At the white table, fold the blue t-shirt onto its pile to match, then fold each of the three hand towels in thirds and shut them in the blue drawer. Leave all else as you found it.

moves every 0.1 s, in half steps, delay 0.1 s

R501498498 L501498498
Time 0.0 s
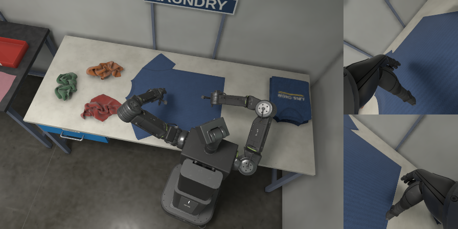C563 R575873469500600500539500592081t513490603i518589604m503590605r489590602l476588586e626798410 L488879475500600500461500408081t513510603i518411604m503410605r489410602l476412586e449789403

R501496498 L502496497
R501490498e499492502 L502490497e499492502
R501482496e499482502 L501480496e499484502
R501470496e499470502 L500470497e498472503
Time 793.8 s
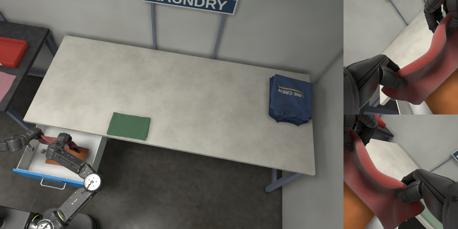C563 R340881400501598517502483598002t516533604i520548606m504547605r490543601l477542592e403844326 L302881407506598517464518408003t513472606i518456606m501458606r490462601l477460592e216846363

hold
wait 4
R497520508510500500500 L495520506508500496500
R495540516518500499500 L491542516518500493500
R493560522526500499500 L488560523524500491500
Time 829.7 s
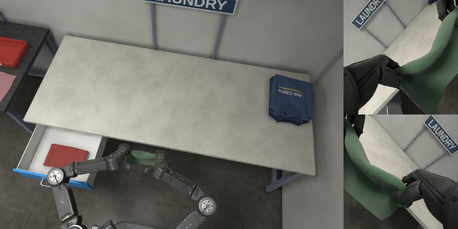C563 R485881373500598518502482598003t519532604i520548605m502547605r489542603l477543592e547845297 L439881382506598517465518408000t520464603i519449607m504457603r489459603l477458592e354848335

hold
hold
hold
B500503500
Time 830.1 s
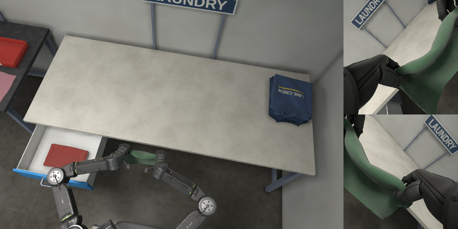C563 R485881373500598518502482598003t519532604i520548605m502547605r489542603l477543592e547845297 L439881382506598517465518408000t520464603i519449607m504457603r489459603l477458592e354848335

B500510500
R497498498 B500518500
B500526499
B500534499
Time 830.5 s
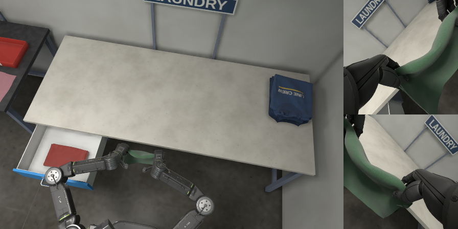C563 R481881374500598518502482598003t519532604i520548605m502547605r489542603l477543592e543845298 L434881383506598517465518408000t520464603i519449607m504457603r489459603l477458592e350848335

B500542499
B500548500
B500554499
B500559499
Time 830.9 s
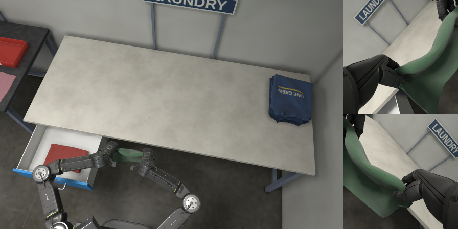C563 R463881377500598518502482598003t519532604i520548605m502547605r489542603l477543592e527844300 L417881386506598517465518408000t520464603i519449607m504457603r489459603l477458592e334848338

B500564499
B500568499
B500571499
B500573499
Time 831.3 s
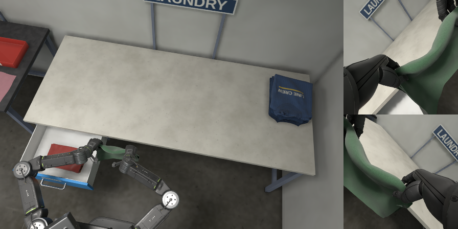C563 R433881382500598518502482598003t519532604i520548605m502547605r489542603l477543592e494844306 L387881391506598517465518408000t520464603i519449607m504457603r489459603l477458592e301848345

B500574499
B501575499
B501575499
B500573499
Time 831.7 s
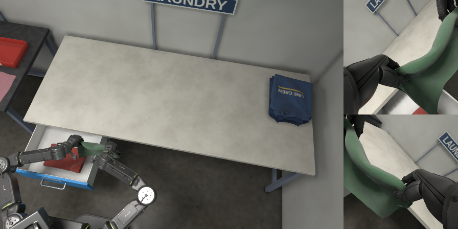C563 R407881387501598518503482598003t519532604i520548605m502547605r489542603l477543592e471844310 L360881396506598517464518408000t520464603i519449607m504457603r489459603l477458592e279848349

B500571499
B500568499
B500564499
B500559499
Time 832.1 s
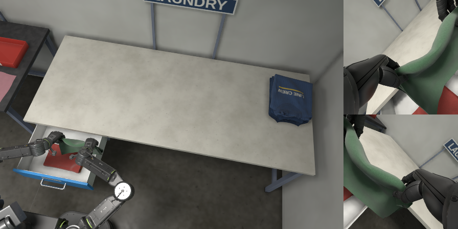C563 R378881392501598518503482598003t519532604i520548605m502547605r489542603l477543592e442844315 L332881402507598517464518408000t520464603i519449607m504457603r489459603l477458592e250848355

B500554499
B500548499
B500541499
B500534499
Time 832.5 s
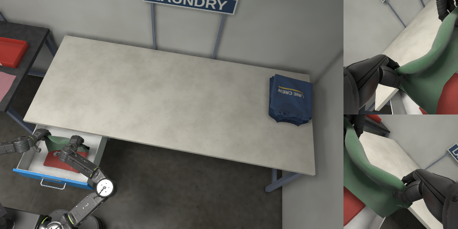C563 R357881396501598517503483598003t519532604i520548605m502547605r489542603l477543592e420844319 L311881406507598516464518408000t520464603i519449607m504457603r489459603l477458592e227848359

B500526500
B500518500
B500510500
hold
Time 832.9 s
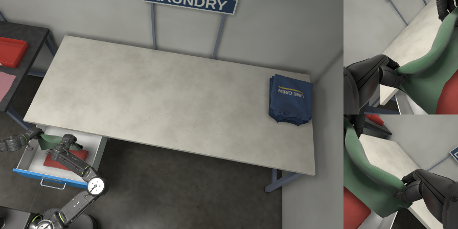C563 R348881398501598517503483598003t519532604i520548605m502547605r489542603l477543592e409845321 L301881408507598516464518408000t520464603i519449607m504457603r489459603l477458592e216848362

hold
hold
hold
hold
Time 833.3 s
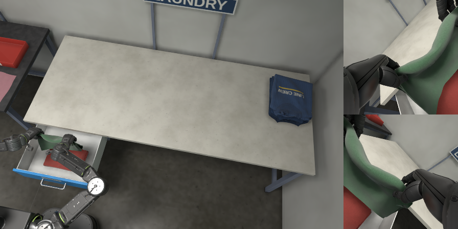C563 R348881398501598518503482598003t519532604i520548605m502547605r489542603l477543592e408844321 L301881408507598516464518409000t520464603i519449607m504457603r489459603l477458592e215848362

hold
hold
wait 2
R495512506507500500500 L495512506507500498500
R492526514516498499500 L490526513514500495500
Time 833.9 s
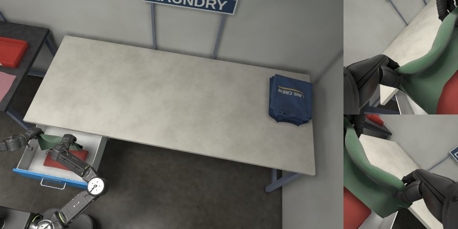C563 R348881398501598517503482598003t519532604i520548605m502547605r489542603l477543592e408844321 L301881408507598516464518409000t520464603i519449607m504457603r489459603l477458592e215848362

R492538521521498498500 L486538519519500492500
R489542524523498500500 L483542522522498491500
R489542524523498500500 L486542522522498491500
R489542524523498500500 L485542524522498491500
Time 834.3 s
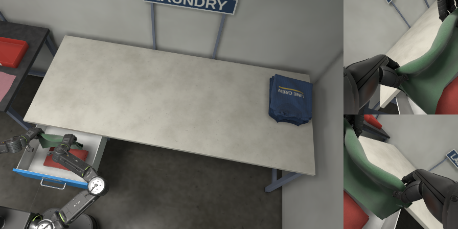C563 R346886402501596528503472596003t519532604i520548606m502547605r489542603l477543592e407850323 L299886411510596526465528411000t520464603i519449607m504457603r489459603l477458592e212854360

R489542524524498498500r500499499 L486542522522500491500
R489542524523498500500m502491496 L486544522522500491500
R494542521523498500500i496481492 L490544520520500493500
R498542519519500502500e494536505 L496544519518500493500
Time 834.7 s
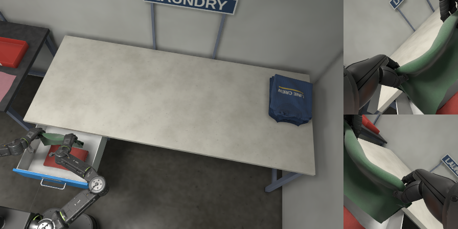C563 R345892406501592538501462592003t519532604i521549606m503547605r489542602l477543592e406855324 L297892415514592536467538414000t520464603i519449607m504457604r489459602l477458592e210858359

R502542517516500499500m500490495 L501542516514500495500
R504542515513500500500i499480491 L504542515512500494500e506530499
R504544515513500500500 L504542515512500494500e506528499
R504542515513500500500 L504542515512500494500
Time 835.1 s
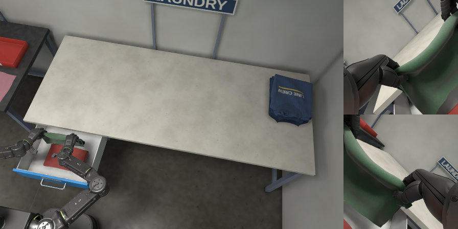C563 R345899410501589546501454589003t518533604i517549606m503547605r489542602l477543592e406861324 L297899419517588544468547417000t520463603i519449607m504456604r489459602l477458592e209864359

R504544515513500500500 L502542517512500497500
R504542515513500500500 L504542515512500497500
R503540512512500501500 L503540512510500497500
R503536510 L501536508507500498500
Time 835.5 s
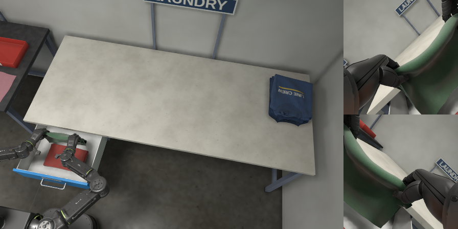C563 R345906413501585552501448585003t518533604i517549606m503547605r489542602l477543592e404867325 L298906422519585549469553421000t520463603i519448607m503456604r489459603l477458592e211869358

R502534507506500499500 L501534506504500498500
R502532504 L501532506504500498500
R500522503503500500500 L500522503
R500512500
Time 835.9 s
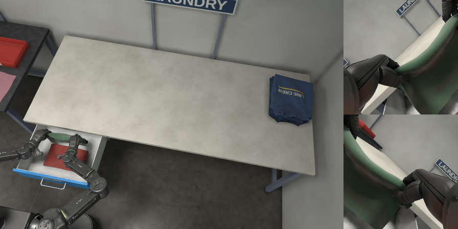C563 R346912414501583555501445583003t518533604i517549606m503547605r489542602l477543592e403871324 L298912424520583552470555422000t520463603i519448607m503456604r489459602l477458592e212874358

hold
L500500497
hold
hold
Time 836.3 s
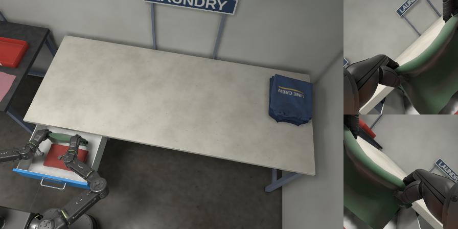C563 R346914415501583556501444583003t518533604i517549606m503547605r489542602l477543592e403873324 L298914424520583552470556423000t520463603i519448607m503456604r489459602l477458592e212875358

hold
hold
R500496500
hold
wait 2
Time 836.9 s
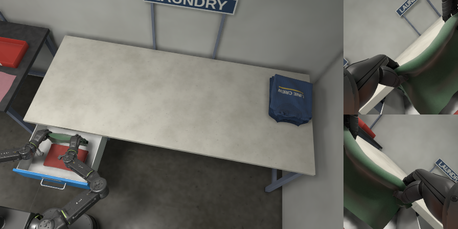C563 R346914415501583556501444583003t518533604i517549606m503547605r489542602l477543592e403872324 L298914424520583552470556423000t520463603i519448607m503456604r489459602l477458592e212875358

R502506501e496496505 L500506503
R502516504 L501516506
R502524507 L501524508
R500528507 L501526508
R499524504 L502524504
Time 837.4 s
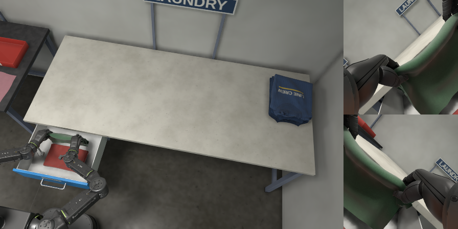C563 R346916416501583556501444583003t518533604i517549606m503547605r489542602l477543592e402873325 L298917425520583552470556423000t520463603i519448607m503456604r489459602l477458592e213876358

R500520500 L500520500
R500520497 L501518496e509508502
R499518494 L499518494e504504501
R498514486497500500500 L498516486497500500500
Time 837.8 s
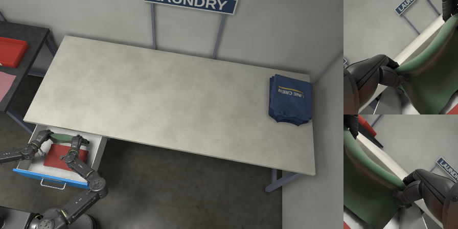C563 R346920416501583556501444583003t518533604i517549606m503547605r489542602l477543592e401875325 L298921425520583552470556423000t520463603i519448607m503456604r489459603l477458592e214878357

R495512476496500499500 L494512478496500502500
R494510468493500500500 L493508470493500502500
R494508465493500500500 L494506465493500502500
R494506465492500501500 L494506465492500504500
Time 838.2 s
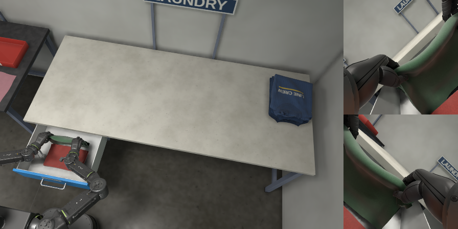C563 R345922413501584554501446584003t518533604i517549606m503547605r489542602l477543592e402876324 L298922422519584550470554421000t520463603i519448607m503456604r489459602l477458592e213878357

R492508467492500501500 L494508465492500504500
R494508468490500500500 L494508468492500504500
R494510468488500499500e503492500 L494510468489500504500
R494510468487500500500e503492500 L494512468486500505500
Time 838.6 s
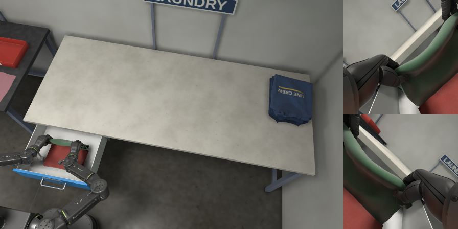C563 R344924407501587549501451587003t518533604i517549606m503547605r489542602l477543592e403876323 L297924416517587546469549419000t520463603i519448607m503456604r489459602l477458592e211878356

R493512470487500500500e502492501 L494512468486500505500
R493512470484500501500e502492501 L496512469486500505500
R493512470484500501500e502492501 L496510469486500505500
R494510468484500501500 L494512471486500505500
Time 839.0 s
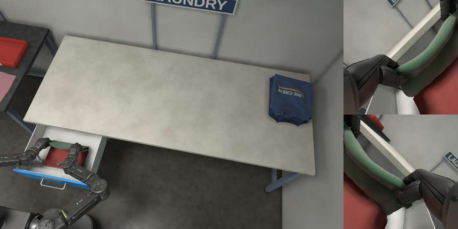C563 R343926403501590543501457590003t518533604i517549606m503547605r489542602l477543592e404875323 L296926412516590540468543416000t520463603i519448607m503456604r489459603l477458592e210878356

R496512469486500499500 L493512470486500505500
R494514471487500500500 L494514471488500506500
R495516474487500500500 L495516474488500506500
R495518476487500500500 L495516476488500506500
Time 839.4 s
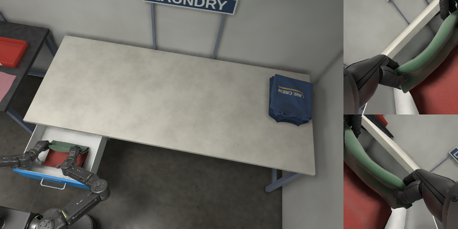C563 R342928398501593536501464593003t518533604i517549606m503547605r489542602l477543592e404874322 L295929407513593534467536413000t520463603i519448607m504456604r489459602l477458592e209877355

R497518478487500500500 L495518476486500505500
R495518476487500500500 L495516476486500505500
R495516476487500500500 L495518476489500504500
R495516476487500500500r500499500 L495518476489500504500e504492505
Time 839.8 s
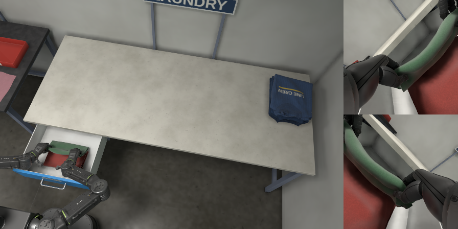C563 R342932394500596528501472596003t518533604i517549606m503547605r489542602l477543592e405874322 L294932403510596526466528410000t520464603i519449607m504456604r489459602l477458592e209877355

R494516478487500500500 L497518478489500504500e504494505
R496518479487500500500 L496518479488500506500
R496520482487500500500t499531483 L497518480488500506500
R496522482487500500500 L497520480486500505500
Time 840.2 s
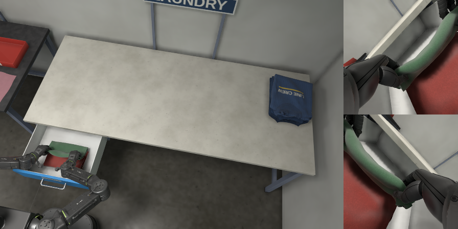C563 R341935391500597523501477597003t518532604i517549606m503547605r489541602l477543592e404875322 L293935400508597521465523409000t520464603i519449607m504456604r489459602l477458592e209877356

R496522482486502499500 L497522480488500503500
R497522480486500499500e492500507 L496522482488500503500
R497522480487500500500e491498508 L496522482489500504500
R496522482489500502500 L498522483491500506500
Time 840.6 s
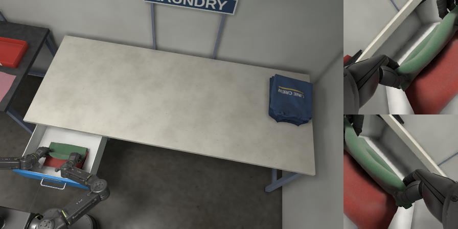C563 R341938388501599515501485599003t518532604i517549606m503547605r489541602l477543592e404875323 L293939397506599514465516408000t520464603i519449607m504456603r489459602l477458592e210877356

R496522485492500501500 L496522485492500504500
R497520488493500500500 L498522486493500502500
R497518488493500500500 L497520488493500502500
R498514489
